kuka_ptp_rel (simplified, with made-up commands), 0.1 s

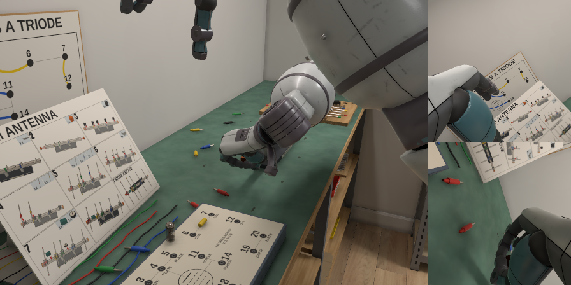R joints 86 -6 -97 83 21 -116 68, 638 188 69, 9 -64 -76, 100 5 8, 0, tips 27 49 132, 30 64 135, 9 54 80. L joints 34 58 28 114 69 -78 1, 625 549 452, 42 -7 -91, -89 15 -42, 119, tips 21 14 152, 30 -130 154, 6 -130 154. Torso joints 508. Base. Camera 286 1056 498, 42 -83 -37, -89 -45 0

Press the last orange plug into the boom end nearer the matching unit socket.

R: GRIP(0.6)
R: SET_middle({middle_x 0.0, middle_y 1.3, middle_z -0.3})
